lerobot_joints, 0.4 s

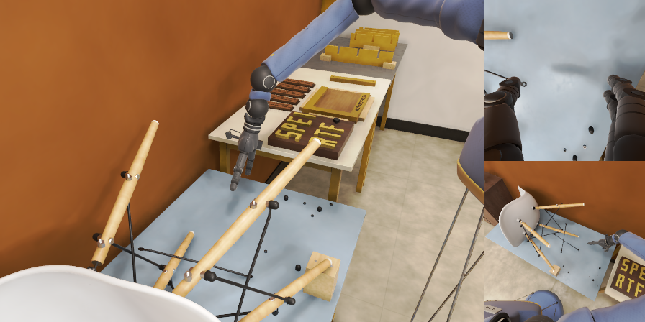R joints 92 80 -126 101 -40 -2 -144, 626 -627 128, 24 15 -96, -28 -93 -22, 152, tips 0 -89 178, 15 85 180, -15 85 180. Torso joints 749. Base. Camera 686 528 889, -5 -86 -51, -100 6 0
{"j1.pos": 92.0, "j2.pos": 79.7, "j3.pos": -126.3, "j4.pos": 100.7, "j5.pos": -40.0, "j6.pos": -2.1, "j7.pos": -144.0, "grip.pos": 100, "thumb_x.pos": 0.0, "thumb_y.pos": -88.8, "thumb_z.pos": 177.8, "index_x.pos": 15.2, "index_y.pos": 85.3, "index_z.pos": 180.0, "middle_x.pos": -15.2, "middle_y.pos": 85.3, "middle_z.pos": 179.9, "t1.pos": 749.2, "forward.pos": 0.0, "left.pos": 0.0, "turn_left.pos": 0.0}

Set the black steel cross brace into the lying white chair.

{"j1.pos": 89.6, "j2.pos": 78.9, "j3.pos": -123.3, "j4.pos": 102.1, "j5.pos": -40.8, "j6.pos": -4.4, "j7.pos": -141.6, "grip.pos": 89, "thumb_x.pos": 0.0, "thumb_y.pos": -79.3, "thumb_z.pos": 176.5, "index_x.pos": 15.2, "index_y.pos": 77.5, "index_z.pos": 178.0, "middle_x.pos": -15.2, "middle_y.pos": 77.4, "middle_z.pos": 178.0, "t1.pos": 748.8, "forward.pos": 0.2, "left.pos": 0.0, "turn_left.pos": 0.0}
